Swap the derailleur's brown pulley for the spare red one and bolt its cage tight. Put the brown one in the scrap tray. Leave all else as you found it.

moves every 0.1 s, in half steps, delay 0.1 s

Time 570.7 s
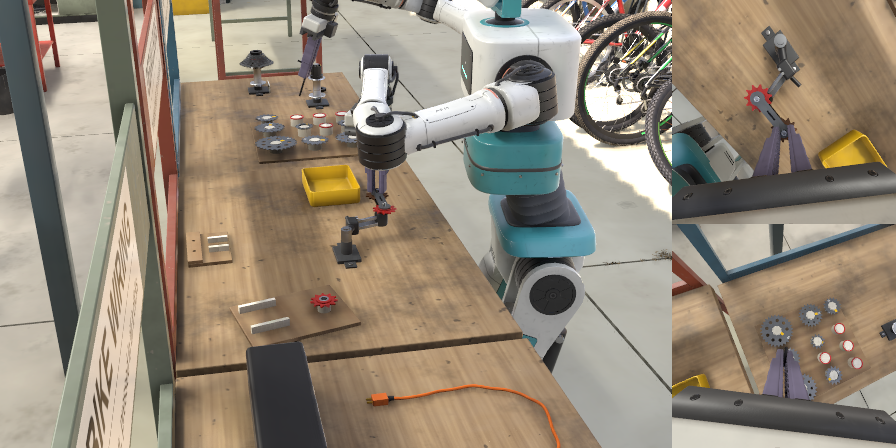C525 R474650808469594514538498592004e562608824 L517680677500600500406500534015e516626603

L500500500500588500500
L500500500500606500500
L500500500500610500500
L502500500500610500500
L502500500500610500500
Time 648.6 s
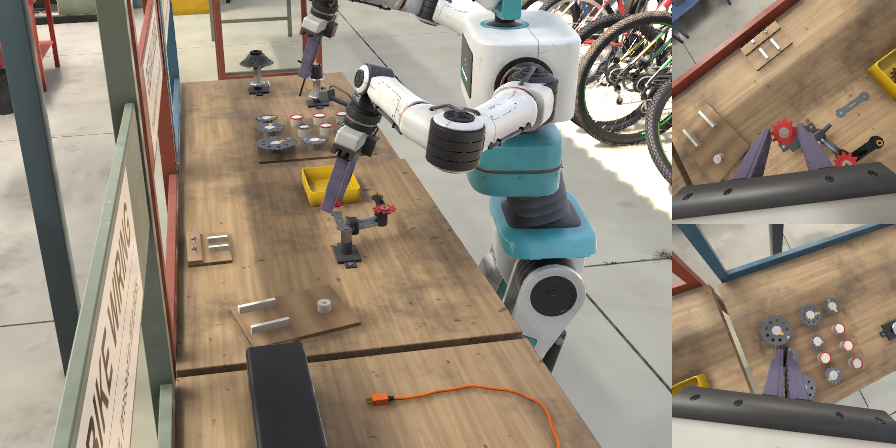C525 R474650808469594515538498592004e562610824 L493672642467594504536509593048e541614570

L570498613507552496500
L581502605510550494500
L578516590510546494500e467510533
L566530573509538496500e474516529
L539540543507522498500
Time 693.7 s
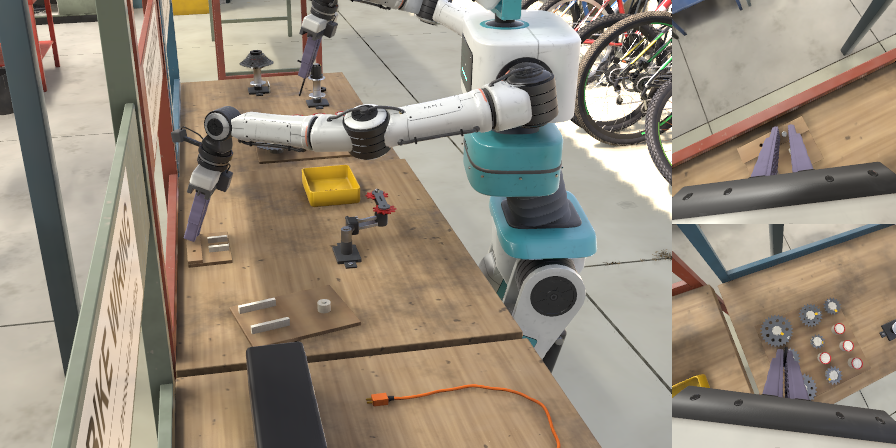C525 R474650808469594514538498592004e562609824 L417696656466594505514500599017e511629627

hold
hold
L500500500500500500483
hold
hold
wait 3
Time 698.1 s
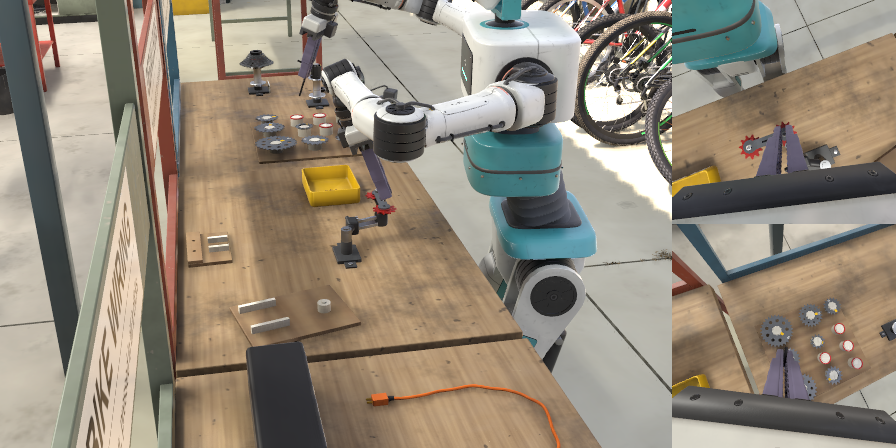C525 R474650808469594514538498592004e562609824 L521675658534594498493500400008e523617589

L500520502
L498520500
L498516500
L500510500
hold
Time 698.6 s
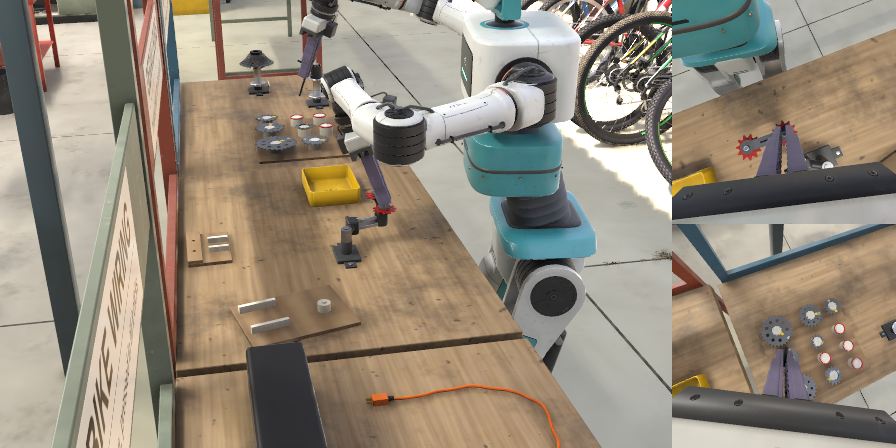C525 R474650808469594514538498592004e562609824 L521679658534594498493500400008e522619589

hold
L502500500
L502496500
hold
L500498498
L500504498
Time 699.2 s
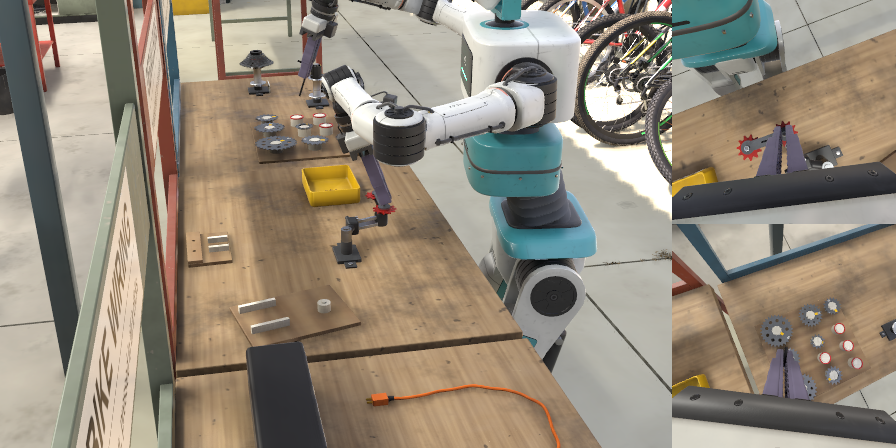C525 R474650808469594514538498592004e562609824 L521679659534594498493500400008e522619589

L500508500
L500506500
hold
L500500500
hold
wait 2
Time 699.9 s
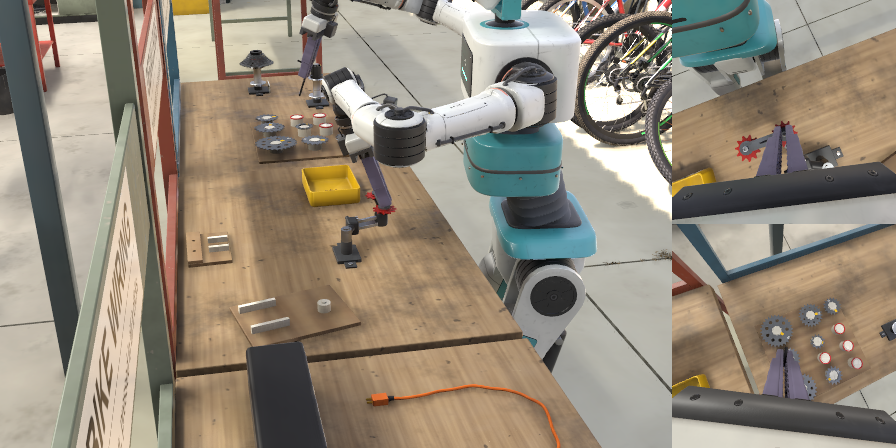C525 R474650808469594514538498592004e562609824 L521680658534594498493500400008e523619589

L500500500500500500510
L500500500500500500508
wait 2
L500500500500492500500
L501502502499454504500
L500502502498414508500
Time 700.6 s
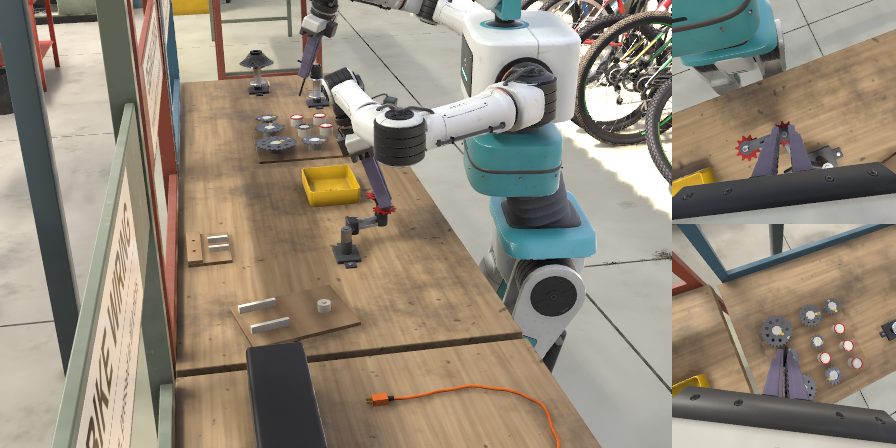C525 R474650808469594514538498592004e562609824 L521680658534594498495500400016e523619588

L500500502498396508500
L497500503498392508500e551486447
L497500503494392507500
L498500501493392504500
L498500501493392502500
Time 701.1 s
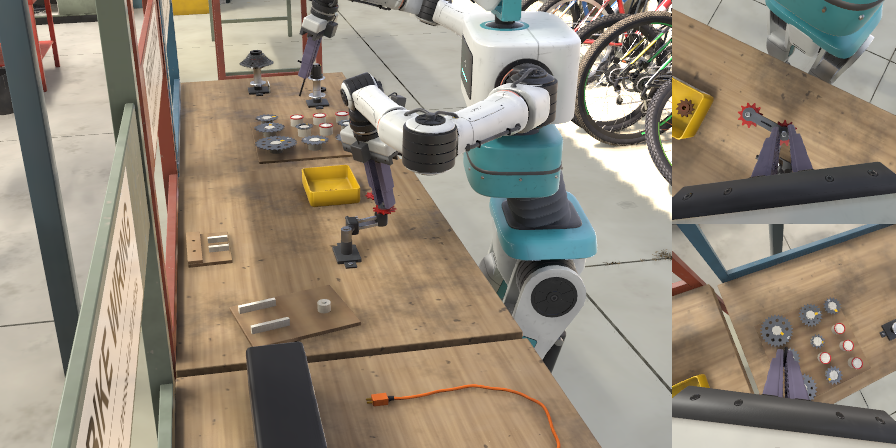C525 R474650808469594514538498592004e562610824 L521680659517596520577500436016e535617575

L496500499493392502500
L496500499492390500500
L498502500492390498500
L498502500493392496500e474486522
L499500498493392494500
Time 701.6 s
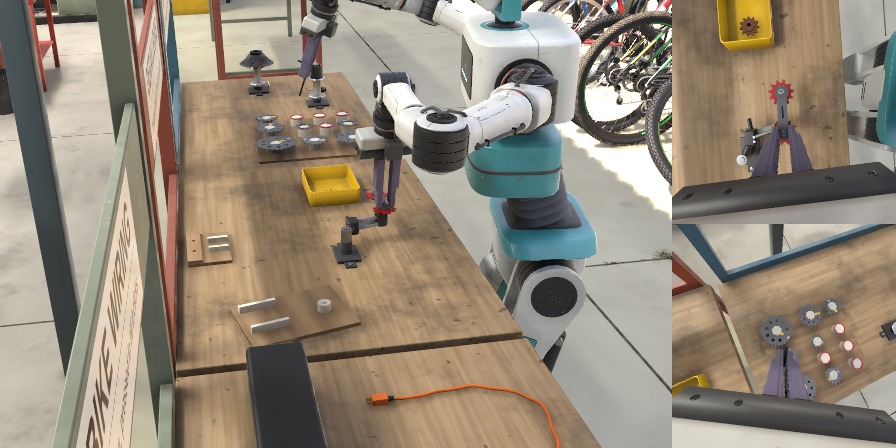C525 R474650808469594515538498592004e562610824 L520680659493598518594500533016e537616573

L499500498495390495500
L500502498496390493500
L500502498496392493500e466490535
L502500499498392491500
L502500499500390492500
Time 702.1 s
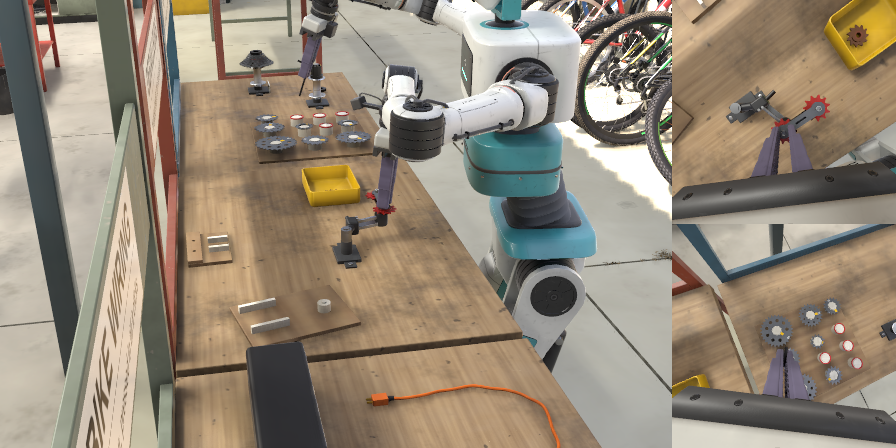C525 R474650808469594515538498592004e562609824 L520681659489599502521500598016e528613582

L500500500502392492500
L500502500504392493500
L500500500506392493500e502496499
Re500496500 L502500500507392496500
L502500500507398496484e509500490
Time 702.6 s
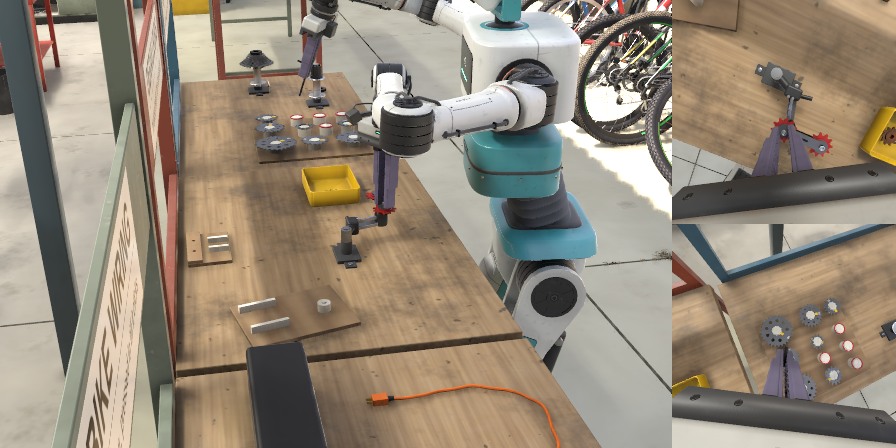C525 R474650808469594514538498592004e562610824 L520681658497600497427500569016e525613585

L502500500505436497500
hold
hold
hold
hold
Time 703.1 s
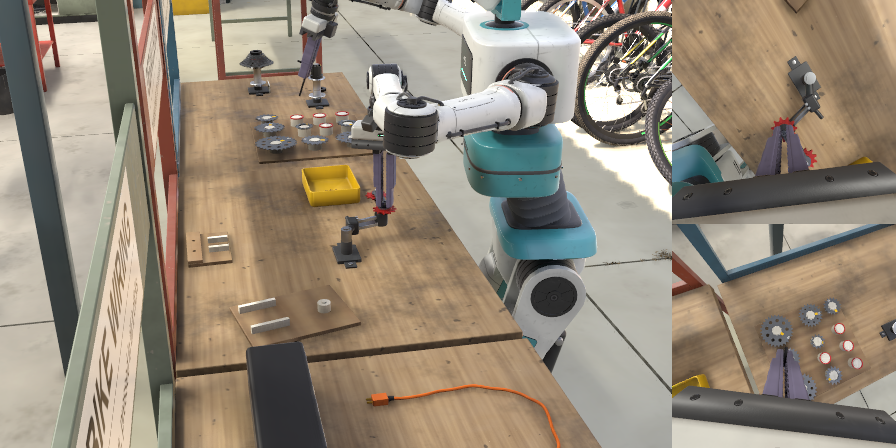C525 R474650808469594514538498592004e562609824 L520681658500600500404500526009e527613583

hold
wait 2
L500502500500508500500
L500502500500548500500
L500502500500592500500
L500502500500612500500
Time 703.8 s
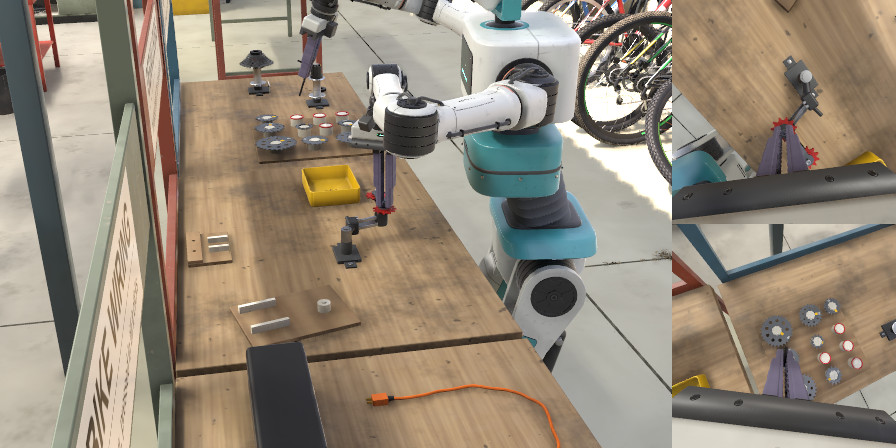C525 R474650808469594514538498592004e562609824 L520681658500600500409500541009e527614583

L500502500500616500500
L500502500500618500500e500498498
L500502500500618500500
L500502500500616500500
L500502500500616500500
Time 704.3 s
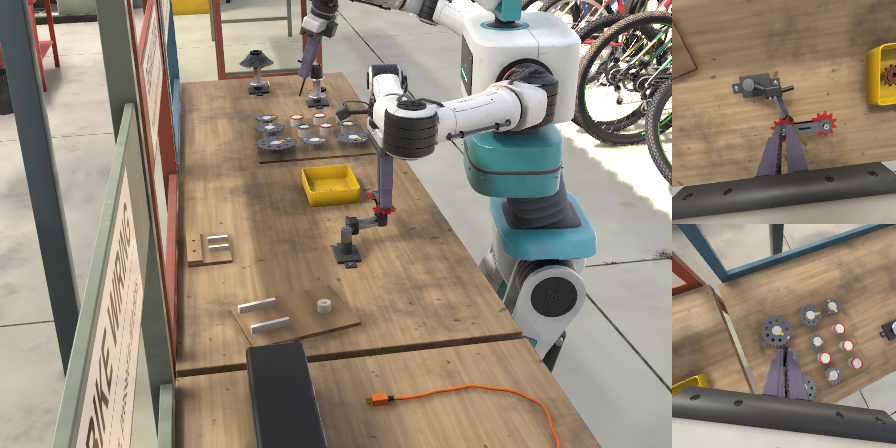C525 R474650808469594514538498592004e562609824 L520681658500600500494500600009e526614584

L500502500500616500500
L500502500500616500500e500500500
L500502500500618500500
L500502500500618500500
L500502500500616500500
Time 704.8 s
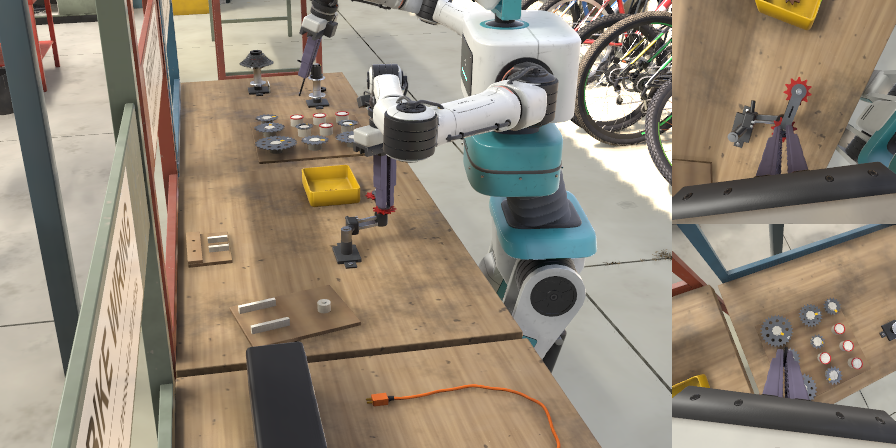C525 R474650808469594514538498592004e562609824 L520681658500600500586500550009e527615583

L500502500500616500500e500500500
L500502500500616500500
L502502500500616500500
L502502500498618500500
L502502500498618500500
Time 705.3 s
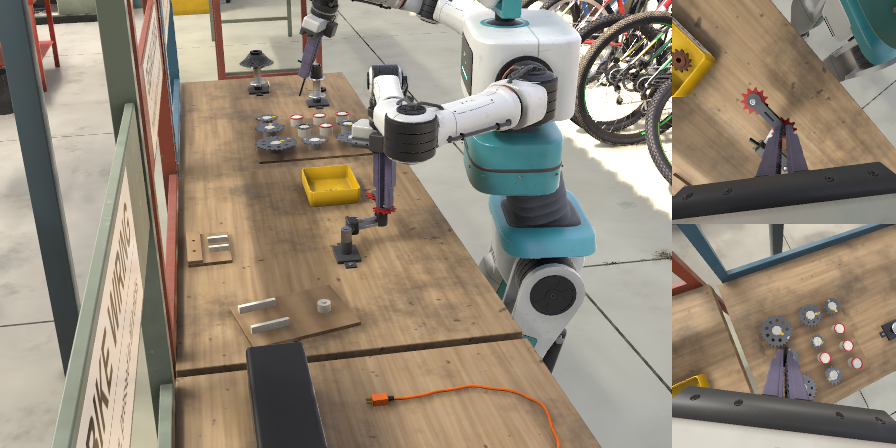C525 R474650808469594514538498592004e562609824 L520681658500600500584500446009e527616583

L502502500500616500500e498500501
L502502500500616498500
L502502500500618498500
L502502500500618500500e498500501
L502502500500616500500
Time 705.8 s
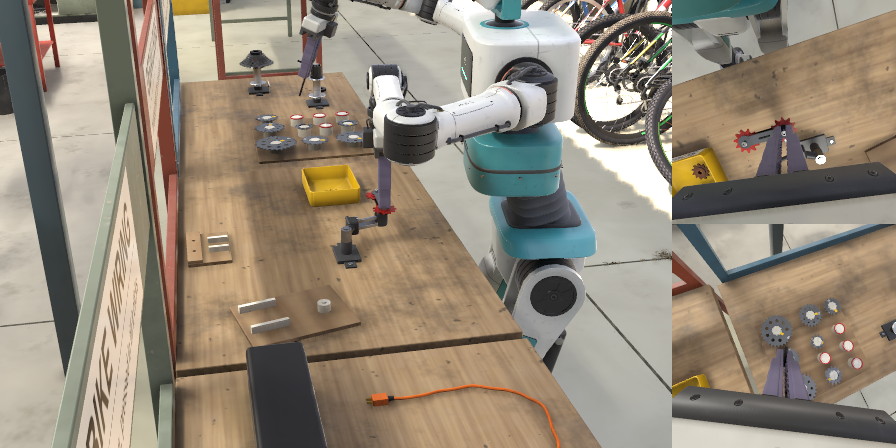C525 R474650808469594514538498592004e562609824 L520681658500600500489500401009e527617583

L502502500498616500500
L502502500498616500500
L502502500500608500510e500498500
L502502500500568500506
hold
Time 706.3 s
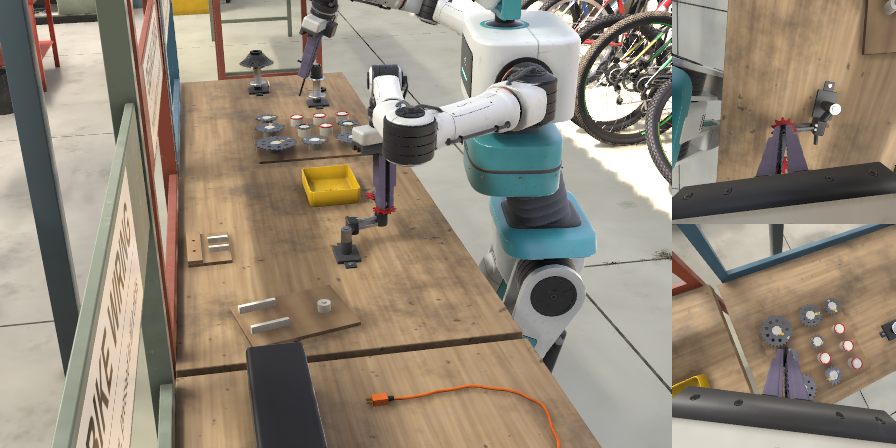C525 R474650808469594514538498592004e562609824 L520681658500600500407500462009e526617584

L500502498500504498500
L500502500500500500500
hold
L500500500500492500500
L500500500500450500500
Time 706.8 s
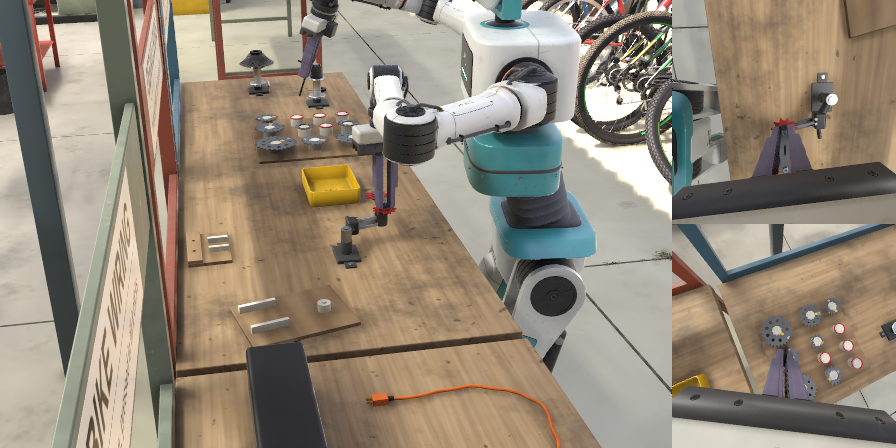C525 R474650808469594514538498592004e562609824 L520681658500600500404500473015e526616584

L498500500500404500500
L500500500500386500500
L500500500500382500500e498496500
L500500500500382500500
L498500500500382500500
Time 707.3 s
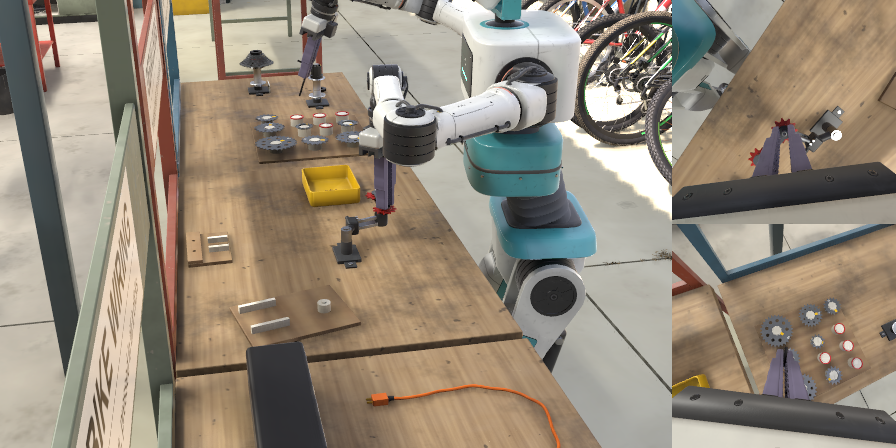C525 R474650808469594514538498592004e562609824 L520681658500600500454500411015e526616584

L500498500500382500500
L500498500500382500500e502490500
L500500500500382500500
L500500500500382500500
L500500500500382500500
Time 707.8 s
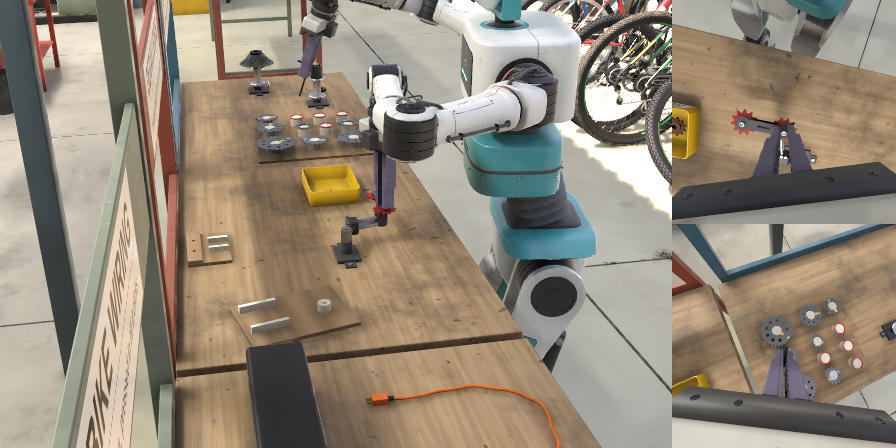C525 R474650808469594514538498592004e562609824 L520681658500600500559500419015e526615584

L500500500500382500500
L500500500500382502500
L500500500500382502500e500494498
L500500500502382500500
L500500500500382500500
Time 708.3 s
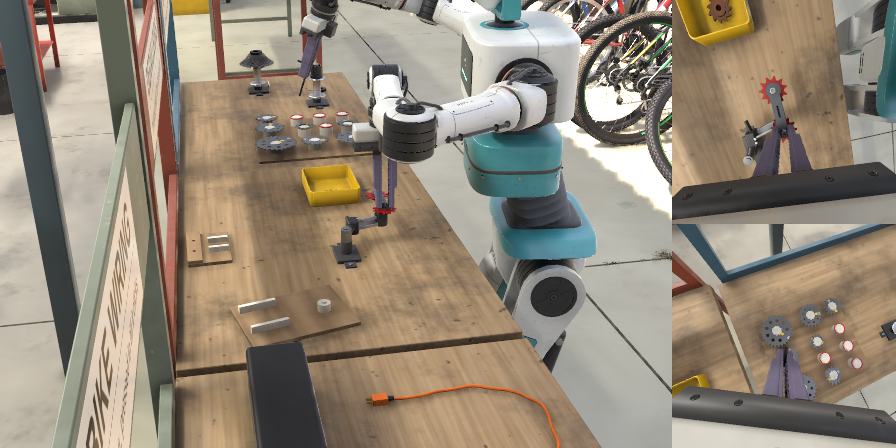C525 R474650808469594514538498592004e562609824 L520681658500600499598500518015e526615584

L500500500500382500500
L500500500500382500500e500496502
L500500500500380500500
L500500500500382500500
Re502500500 L500500500500382500500e500494500
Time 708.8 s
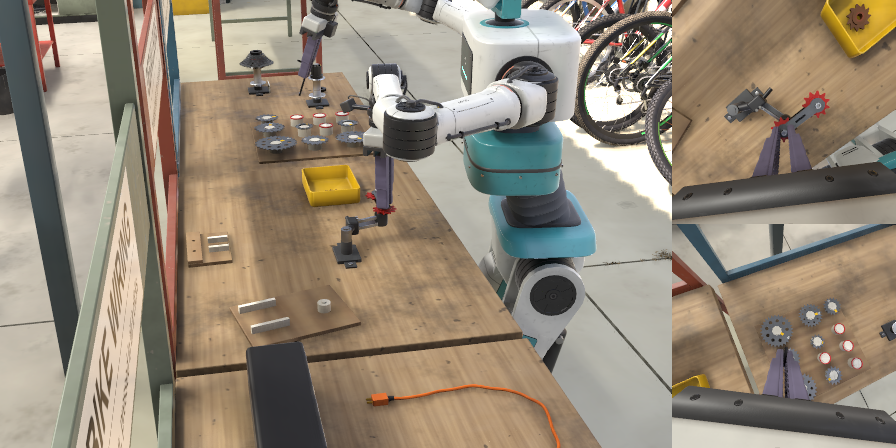C525 R474650808469594514538498592004e562609824 L520681658500600500527500596015e526615584

L500500500500382500500
L500500500500382502500
L500500500500390502485
L500500500500432500500
L500500500500476500500
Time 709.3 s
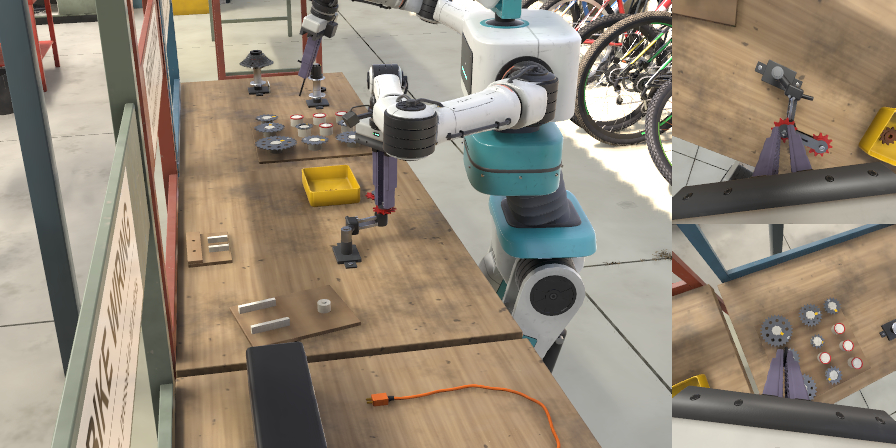C525 R474650808469594514538498592004e562608824 L520681658500600500427500568015e526614584

hold
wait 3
L502500500
hold
hold
L502500500500550500500e500496498
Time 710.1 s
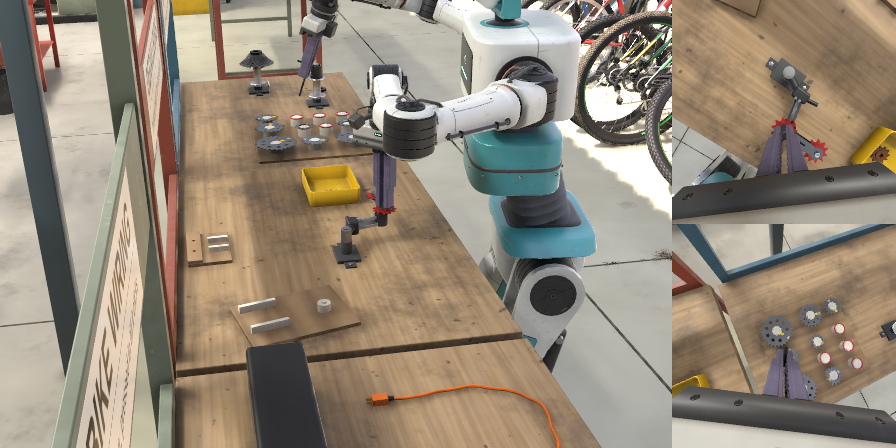C525 R474650808469594514538498592004e562608824 L520681658500600500420500560009e526614584

Re498506500 L502500500500598498500
L502500500500616498500e500502502
L502500500500618500500
L502500500500620500500
L502500500500618500500
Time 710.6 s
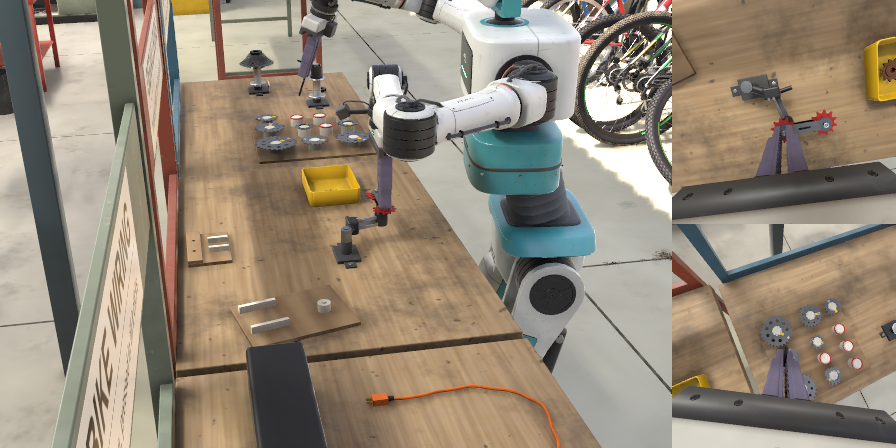C525 R474650808469594514538498592004e562608824 L520681658500600500499500600009e526615584

L502500500500618500500e502498500
L502500500500618500500
L502500500499618498500
L502500500499618498500
L502500500500618500500e500502500
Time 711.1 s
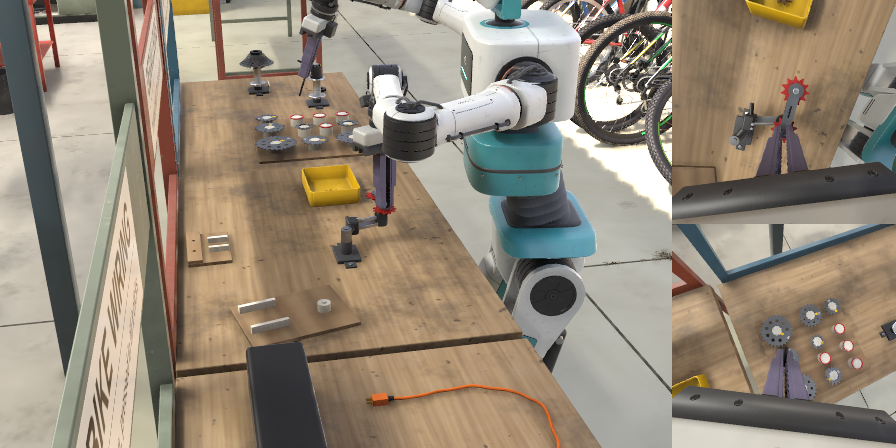C525 R474650808469594514538498592004e562609824 L520681658500600500589500545009e526615584

L502500500500618500500
L502500500500618500500
Re502500500 L502500500500620498500e500498498
L502500500500620498500
L502500500500618500500
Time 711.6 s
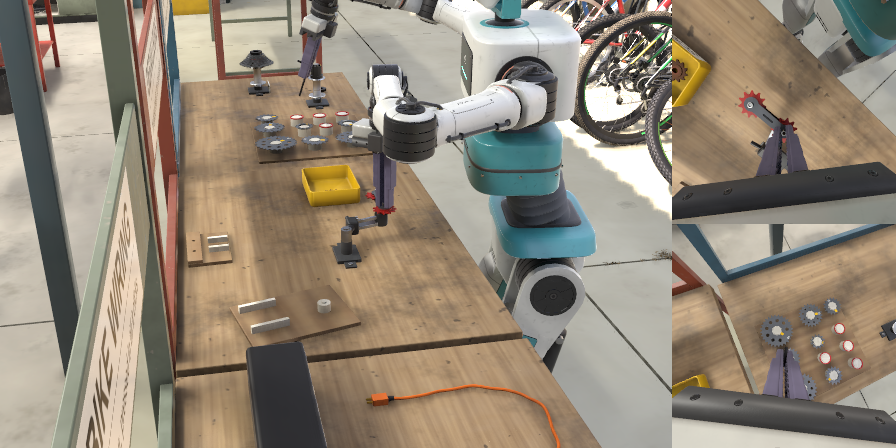C525 R474650808469594515538498592004e562609824 L520681658500600500579500439009e526616584

L502502500500618500500
L502502500500618500500
L502502500500618500500e498500501
L502502500498618500500
L502502500498618500500
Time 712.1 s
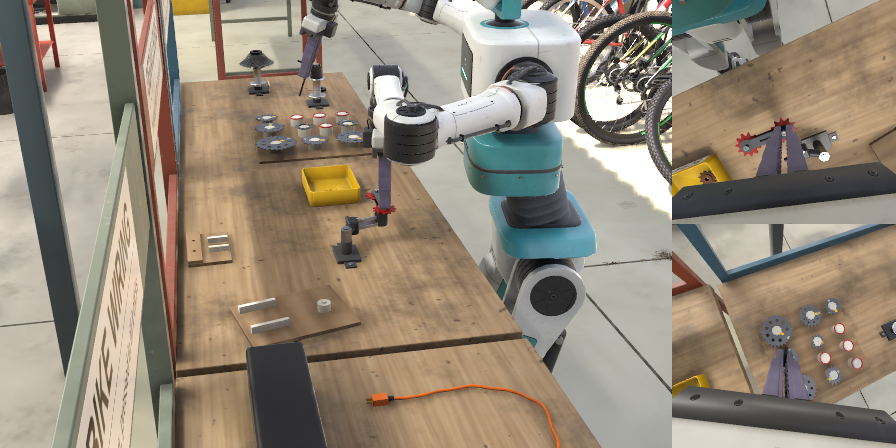C525 R474650808469594515538498592004e562609824 L520681658499600500480500402009e527616583

L502502500500618498500
L502502500500618498500e500498498
L502502500500610500510
L502502500500568500506
L502500500500524500500
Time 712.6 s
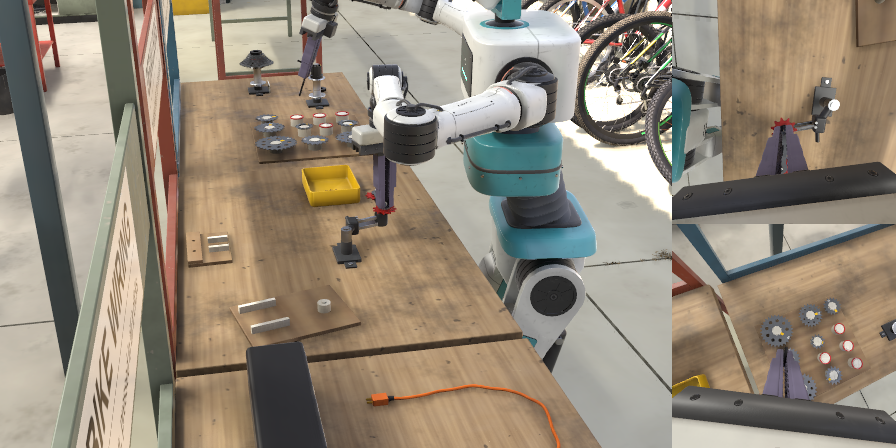C525 R474650808469594514538498592004e562609824 L520681658500600500405500468009e527616583

hold
L500500500500492500500
L500500500500450500500
L500500500500406500500
L500500500500386500500
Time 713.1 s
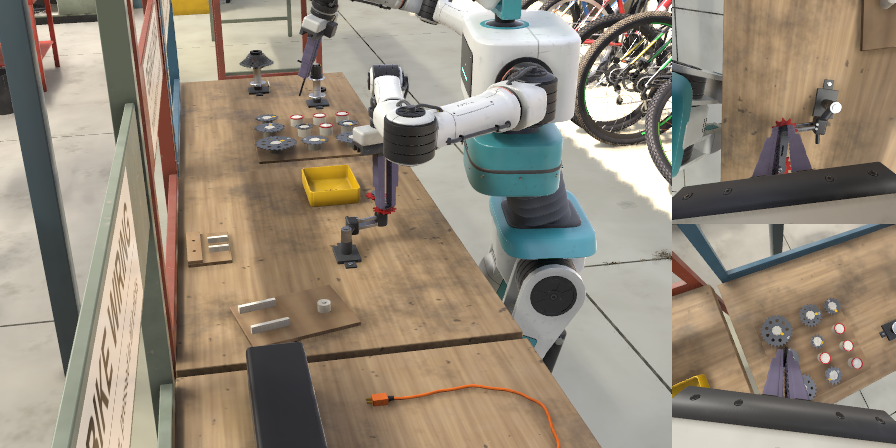C525 R474650808469594514538498592004e562609824 L521681658500600500414500449015e526617584

L498500500500382500500e498496500
L498500500500380500500
L500500500500382500500
L500500500500382500500e499496498
L500500500500382500500
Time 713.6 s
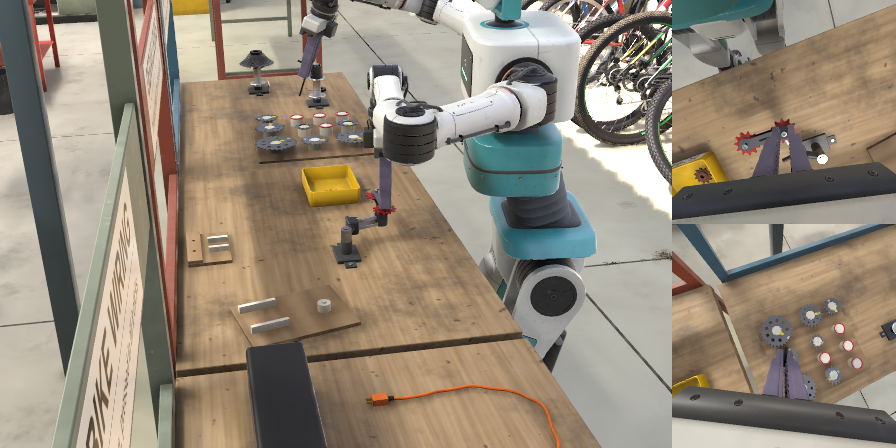C525 R474650808469594514538498592004e562609824 L521681658500600500507500400015e526617584

L500500500500382500500
Re500502500 L500500500500382500500e502496499
L500498500500382500500
L500500500500382500500
L500500500500382500500
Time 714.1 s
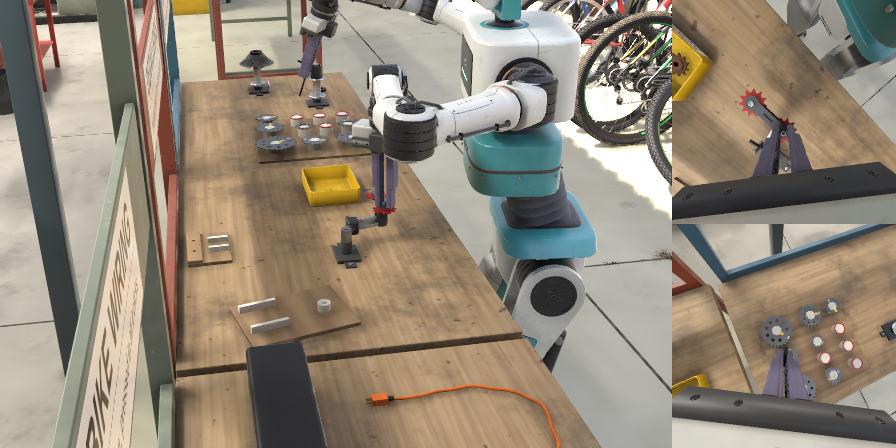C525 R474650808469594514538498592004e562609824 L520681658500600500593500463015e526615584

L500500500500382502500e501492496
L500500500500382502500
L500500500500382500500
L500500500502382500500
L500500500500382500500
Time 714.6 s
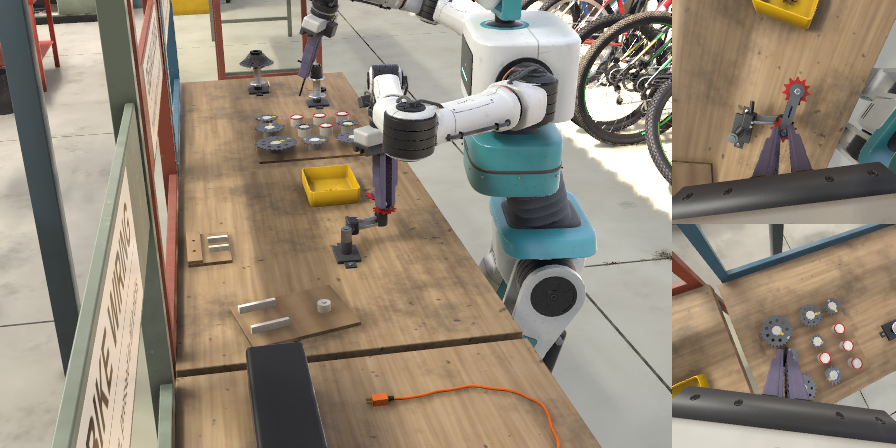C525 R474650808469594514538498592004e562609824 L520681658500600500574500567015e526615584

L500500500500382500500e500494500
L500500500500382500500
L500500500500382500500
L502500500500382500500
L500500500500382500500
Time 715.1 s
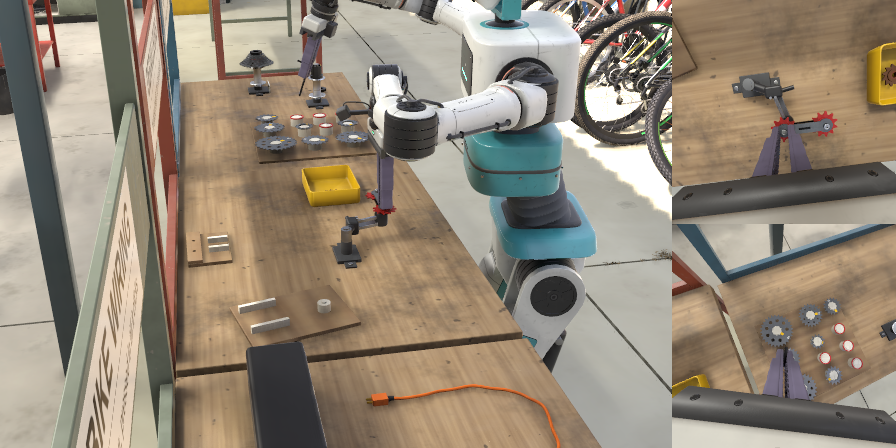C525 R474650808469594514538498592004e562609824 L520681658500600500472500596015e527614583

L500500500500390500485e500494502
Re498502500 L500500500500430500500
hold
hold
L500500500500500500500
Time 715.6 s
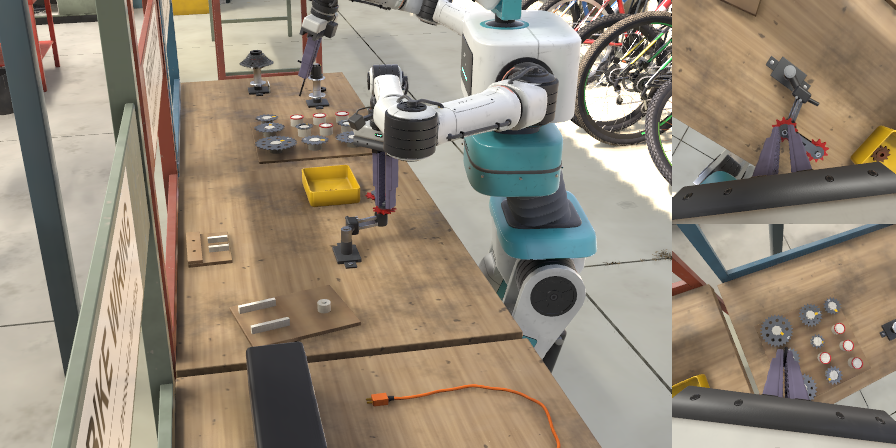C525 R474650808469594514538498592004e562609824 L520681658500600500420500560010e527615583

L502500499
hold
hold
L502500499498550500500
L502500499498600500500e498498501
L502500499500618500500
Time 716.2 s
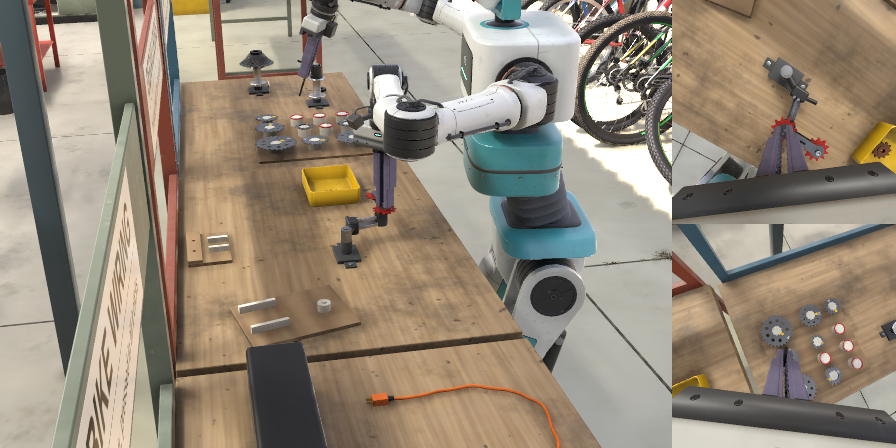C525 R474650808469594514538498592004e562609824 L520681658500600500429500571009e526615584

L502500499500620500500
L500500498498620500500
L500500498498620500500e500496502
L502500499500618500500
L502500500500618500500
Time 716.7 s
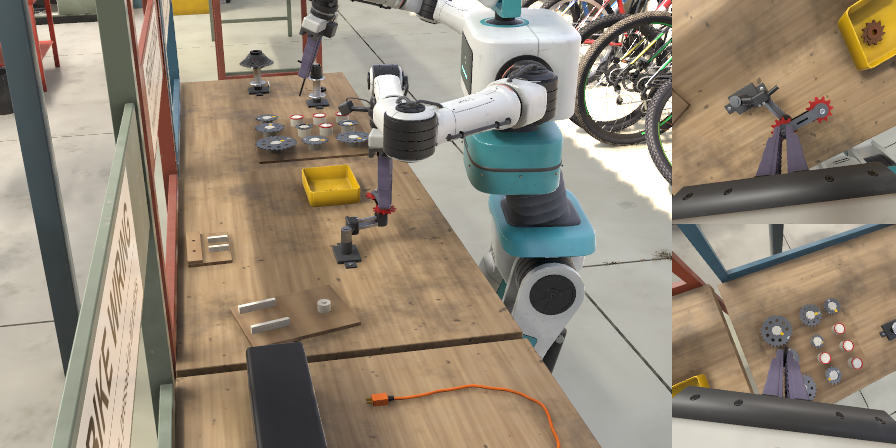C525 R474650808469594514538498592004e562609824 L520681658500600500533500595009e526615583

L502500500498618500500
L502500500499618498500
L502500500500618498500e502502500
L502500500500618498500
L502500500500618500500
